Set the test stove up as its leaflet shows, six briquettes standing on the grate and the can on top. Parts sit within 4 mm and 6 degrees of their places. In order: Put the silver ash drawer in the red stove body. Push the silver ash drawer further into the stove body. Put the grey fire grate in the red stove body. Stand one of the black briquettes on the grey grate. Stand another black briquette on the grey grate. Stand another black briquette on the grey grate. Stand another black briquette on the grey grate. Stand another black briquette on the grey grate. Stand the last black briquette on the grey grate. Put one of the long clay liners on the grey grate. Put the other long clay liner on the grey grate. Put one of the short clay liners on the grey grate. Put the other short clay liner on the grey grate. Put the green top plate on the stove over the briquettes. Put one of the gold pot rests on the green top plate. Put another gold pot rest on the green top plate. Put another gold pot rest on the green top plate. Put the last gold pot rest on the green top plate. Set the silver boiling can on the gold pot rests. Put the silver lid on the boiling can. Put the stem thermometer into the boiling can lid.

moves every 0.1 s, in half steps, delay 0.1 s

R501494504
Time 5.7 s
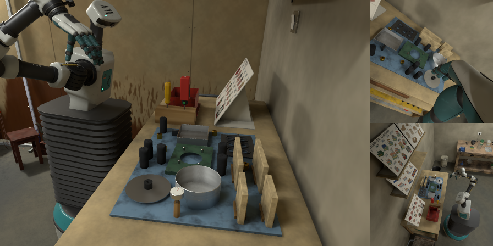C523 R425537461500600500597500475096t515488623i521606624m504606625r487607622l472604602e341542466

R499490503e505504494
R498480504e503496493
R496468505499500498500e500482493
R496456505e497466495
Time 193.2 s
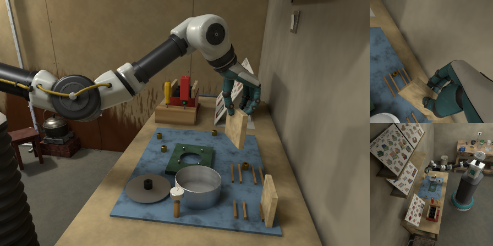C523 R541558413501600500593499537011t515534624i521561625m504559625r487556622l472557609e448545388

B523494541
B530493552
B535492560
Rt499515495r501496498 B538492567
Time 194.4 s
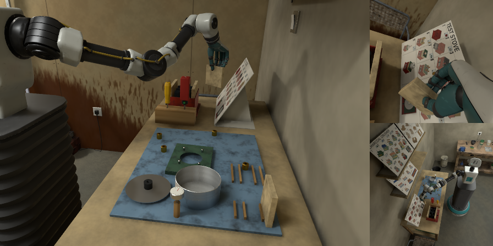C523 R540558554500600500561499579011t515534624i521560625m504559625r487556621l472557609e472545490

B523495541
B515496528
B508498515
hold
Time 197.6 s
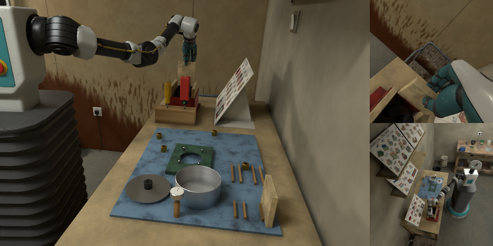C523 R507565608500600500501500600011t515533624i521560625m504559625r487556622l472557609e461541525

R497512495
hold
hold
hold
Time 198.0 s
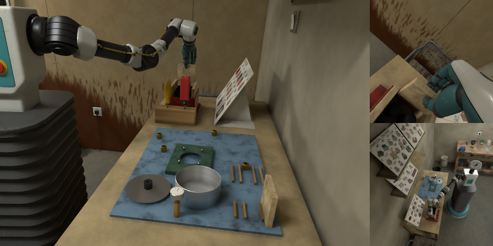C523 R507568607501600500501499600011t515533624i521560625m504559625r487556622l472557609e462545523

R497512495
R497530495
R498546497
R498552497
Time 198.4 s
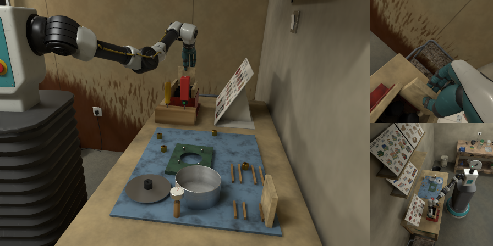C523 R507572607501600500501500600011t515533624i521560625m504559625r487556622l472557609e462547522

R497558499
R497556499
R497546499
R497532499
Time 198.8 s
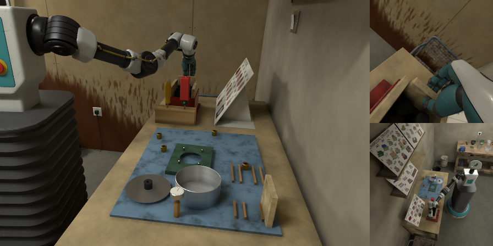C523 R507585608501600500501500600011t515533624i521560625m504559625r487556622l472557609e461551520

R496518498t498514496r501496498
R496508498
hold
hold
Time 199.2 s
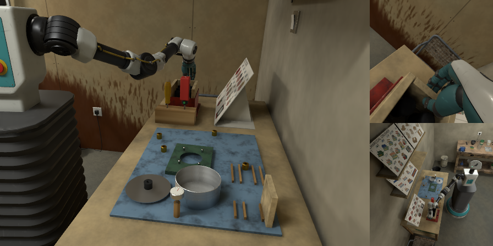C523 R507590608501600501501499600011t515533624i521560625m504559625r487556621l472557609e460553520

Rt498511496i500493497m500498499r500498499
Rt499504499i500498499m500499500r500499500
Rt500499500i500501500m500501500r500501500l500501500
Rt500497500i500503500m500503500r500503500l500504500
R497498495t500495500i500505500m500506500r500505500l500506500
Rt500494500i500507500m500507500r500510500l499511500
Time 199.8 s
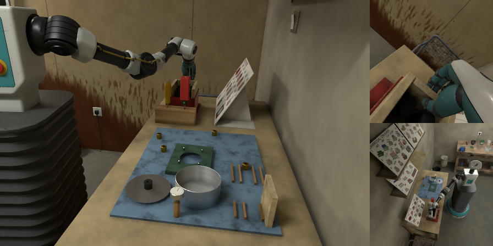C523 R507590608501600500501500600016t515531624i521562625m504561625r487558621l472559609e460552520

Rt500496500i500504500l500508500
Rt500499500l500506500
R498490497
R498472497
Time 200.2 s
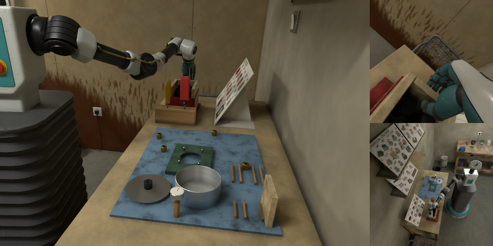C523 R507590608501600500501500600025t515526624i521567625m504567625r487567622l472569609e460553520

R500454493500502500500
R508444473500512500500
R518444449500522500500
R530454426500528500500
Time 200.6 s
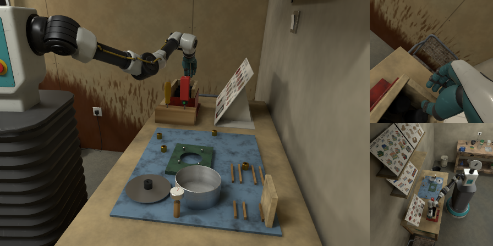C523 R508581605502600500507500600025t515527624i521567625m504567625r487567622l472569609e462552518

R535466417501532502500
R533478421499532503500
R525482434499528503500
R516488453500520500500
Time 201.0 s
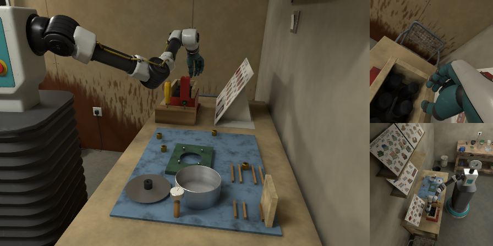C523 R516575589501600500529499596025t515527624i521567625m504567625r487567622l472569609e475555499

R511492466500514500500
R505494482
hold
hold
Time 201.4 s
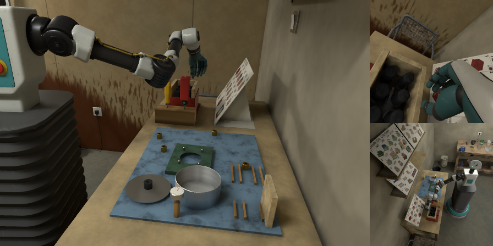C523 R518574583501600500537499593025t515527624i521567625m504567625r487567622l472569609e481550488

hold
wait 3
R498498497
hold
hold
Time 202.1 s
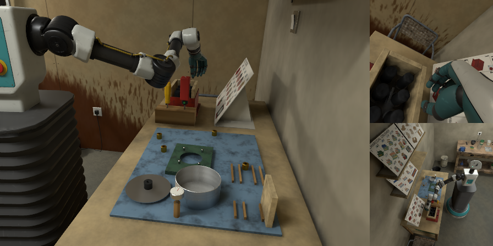C523 R518575583501600500537500593025t515527624i521567625m504567625r487567622l472569609e481550488

hold
B500500498
B499500491
B498501480
B498501469
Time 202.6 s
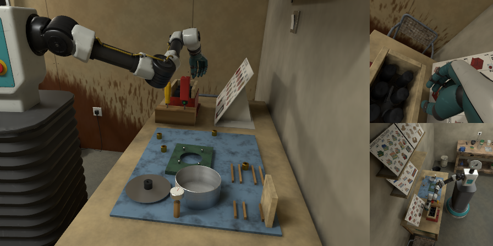C523 R520575581501600500538500592025t515527624i521567625m504567625r487567622l472569609e482550486

B497501459
B496502451
B495502443
B495502436
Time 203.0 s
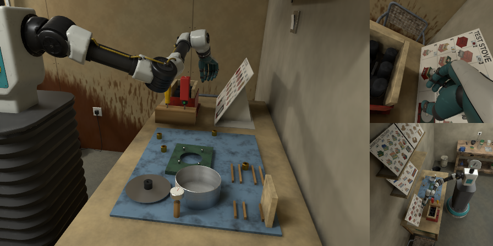C523 R532575560501600500549500587025t515527624i521567625m504567625r487567622l472569609e483550471

B495502430
B495503425
B494503423
B494503421
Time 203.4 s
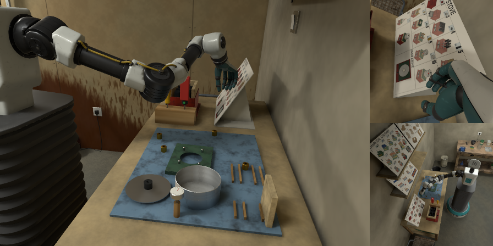C523 R549575521501600500566500575025t515527624i521567625m504567625r487567622l472569609e482550443

B494503420
B494503422
B494502425
B494502429
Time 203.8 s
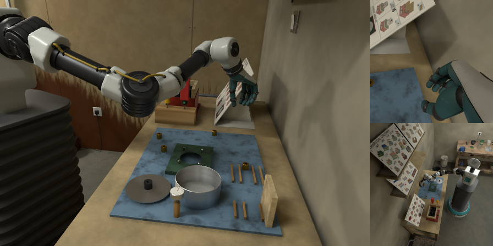C523 R556575472501600500582500558025t515527624i521567625m504567625r487567622l472569609e473550413

B495502434
B495502441
B496502449
B497502459
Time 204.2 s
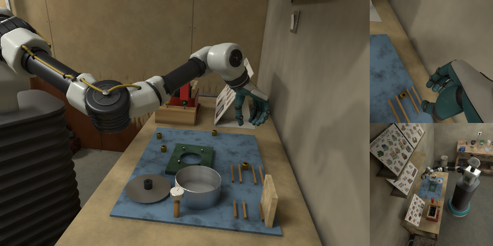C523 R554575430501600500592499540025t515527624i521567625m504567625r487567622l472569609e461550389

B498501469
B498501479
B499500489
R498496501
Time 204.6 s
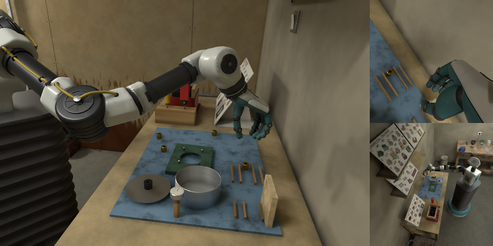C523 R549575410501600500595499531025t515527624i521567625m504567625r487567622l472569609e453550378

hold
hold
hold
hold
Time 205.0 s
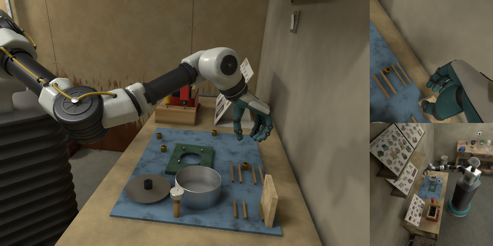C523 R549575409501600500595500530025t515527624i521567625m504567625r487567622l472569609e452550378

R498496497t500499500m500501500r500501500l500501500
R505494487500506500500t500498500i500502500m500502500r500502500l500502500
R515492473500514500500
R523500460500520500500
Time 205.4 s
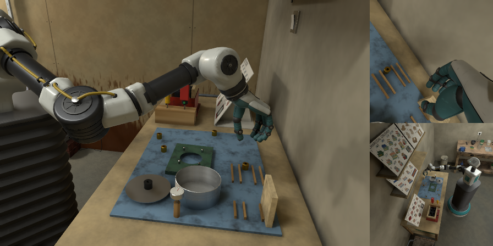C523 R550574408501600500596500528026t515526624i521567625m504568625r487568622l472570609e453550378

R530514448500524500500
R534528440500528500500
R537538438500528500500
R530546448500524500500
